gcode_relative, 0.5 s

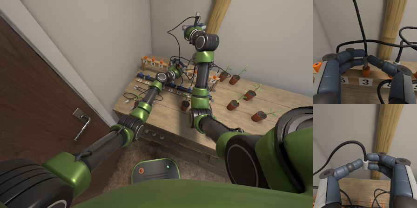R 785 -322 1253, 88 -43 -18, -42 -90 8, 6, tips 0 -12 129, 12 11 130, -12 12 130. L 761 -259 1038, 90 -42 -5, -43 -90 -9, 4, tips 0 13 128, 12 -8 131, -12 -8 131. Base. Camera 102 -11 1608, 50 -7 -86, -13 -99 0

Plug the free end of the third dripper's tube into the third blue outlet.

T1 G91 G1 X-0.4 Y0.1 Z0.2 A0.0 B0.0 C0.0 S0.0
T2 G91 G1 X-0.1 Y-0.3 Z-3.4 A0.1 B0.5 C0.0 S0.0
T2 M100 (thumb) 0.0 4.1 3.1
T2 M100 (index) 0.0 -3.2 2.0
T2 M100 (middle) 0.0 -4.1 2.1
